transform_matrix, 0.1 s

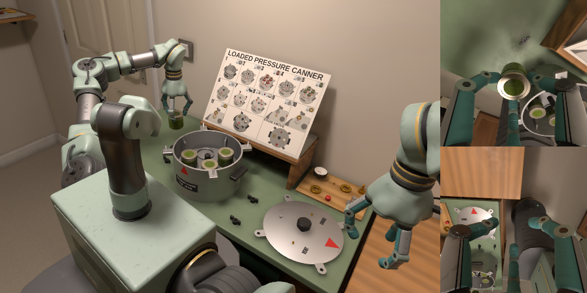R 294 -352 328, 0 0 -100, -93 36 0, 59, tips 0 -38 146, 32 19 146, -32 19 146. L 499 442 194, 0 0 -100, 92 -40 0, 50, tips 0 34 146, 28 -17 146, -28 -17 146. Base. Camera -167 -366 771, 62 53 -57, 67 -74 4
right matrix: -0.364 -0.931 -0.004 0.294 -0.931 0.364 -0.002 -0.352 0.003 0.003 -1.000 0.328; gripper: 0.059; thumb: 0.000 -0.038 0.146; index: 0.032 0.019 0.146; middle: -0.032 0.019 0.146
left matrix: 0.402 0.916 0.001 0.499 0.916 -0.402 0.004 0.442 0.004 -0.001 -1.000 0.194; gripper: 0.050; thumb: 0.000 0.034 0.146; index: 0.028 -0.017 0.146; middle: -0.028 -0.017 0.146
base: 0.000 0.000 0.000

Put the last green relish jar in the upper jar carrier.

right matrix: -0.364 -0.931 -0.004 0.294 -0.931 0.364 -0.001 -0.352 0.003 0.003 -1.000 0.328; index: 0.033 0.019 0.146; middle: -0.033 0.019 0.146
left matrix: 0.301 0.954 0.000 0.504 0.954 -0.301 0.004 0.386 0.004 -0.002 -1.000 0.222; gripper: 0.035; thumb: 0.000 0.003 0.131; index: -0.009 0.005 0.123; middle: 0.008 0.005 0.123
